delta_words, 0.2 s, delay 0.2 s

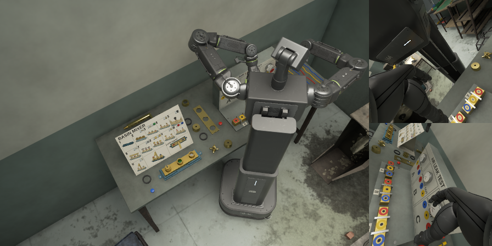R 517 1419 1253, 0 100 -1, -99 0 15, 70, tips 12 -2 105, 20 80 105, 5 80 105, -8 34 56, -18 33 49. L 282 1341 1069, 0 100 1, -30 -1 95, 78, tips 12 7 104, 18 -82 106, 4 -85 105, -10 -85 102, -24 -85 87. Base. Camera 1692, -7 85 52, 100 8 0

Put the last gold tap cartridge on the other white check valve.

R up 1 near 1 tipaway 0 open 1t500499500i500500500m500501500r500500500l500500500 L near 2 tipaway 0 close 1t500500500i500497499m500500500r500500500l500500500 B533472470
